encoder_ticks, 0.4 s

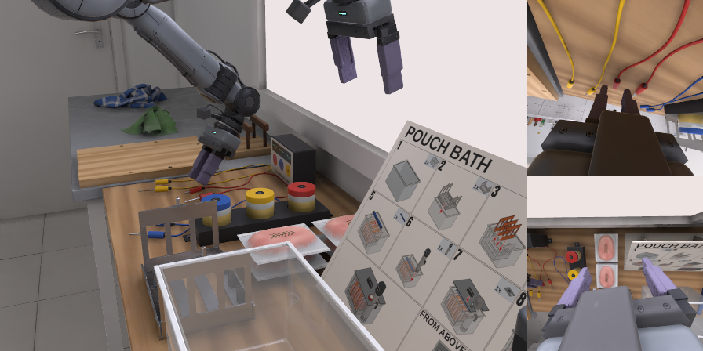R joints -32 4 -4 134 1 -86 4, 305 -235 1128, 28 0 -96, 0 -100 0, 94. L joints 1 -1 4 51 -6 -89 8, 210 240 837, -61 -6 -79, 10 -100 0, 28. Torso joints 747. Base. Camera -232 -859 1274, 46 82 -35, 87 -50 -2
1689,2095,2003,3568,2065,1072,2096,94,2055,2040,2095,2625,1977,1034,2138,28,747,0,0,2048

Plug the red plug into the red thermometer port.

1688,2095,2003,3568,2065,1072,2096,94,2081,2044,2090,2553,1982,1081,2136,28,747,0,0,2048
